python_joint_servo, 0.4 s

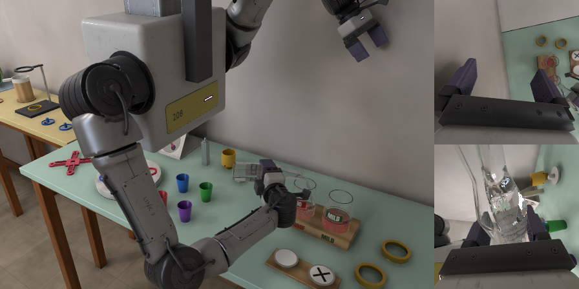R joints 25 7 -74 92 -65 58 6, 200 191 172, -66 75 1, -5 -3 -100, 57. L joints 146 -10 115 132 95 63 -142, 381 469 509, 67 2 -75, -26 -93 -26, 94. Torso joints 603. Base. Camera 556 -615 749, -48 73 -48, 84 55 -1
right.servo_j([0.439, 0.117, -1.292, 1.600, -1.135, 1.005, 0.101])
right.gripper.move(0.057)
left.servo_j([2.555, -0.174, 2.002, 2.307, 1.650, 1.103, -2.477])
left.gripper.move(0.094)
torso.move(0.603)
base.move(0.000, 0.000, 0.000)

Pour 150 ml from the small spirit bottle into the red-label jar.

right.servo_j([0.442, 0.118, -1.293, 1.608, -1.133, 1.000, 0.130])
right.gripper.move(0.047)
